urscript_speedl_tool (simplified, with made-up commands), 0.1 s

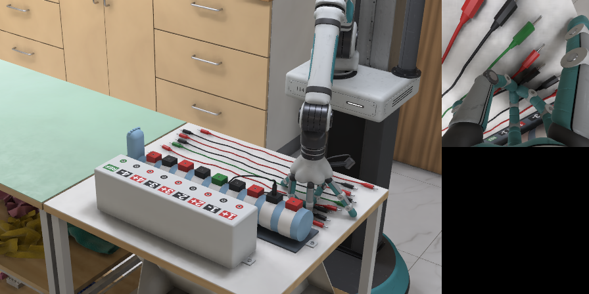R 235 1004 1590, 0 100 -1, -68 0 -73, 0, tips 0 -9 134, 109 -36 132, 5 5 136, -6 4 135, -109 -35 133. Base. Camera 1006, 1 46 89, 100 -1 0

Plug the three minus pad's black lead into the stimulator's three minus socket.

speedl(in_tool([-0.008, 0.004, -0.033, 0.00, 0.00, 0.00]), a=5)
rq_move(255)
set_thumb([0.000, 0.000, 0.000])
set_index([-0.017, 0.005, 0.016])
set_middle([0.000, 0.000, 0.000])
set_ring([0.000, 0.000, 0.000])
set_little([0.000, 0.000, 0.000])
set_base([0.000, 0.000, 0.00])
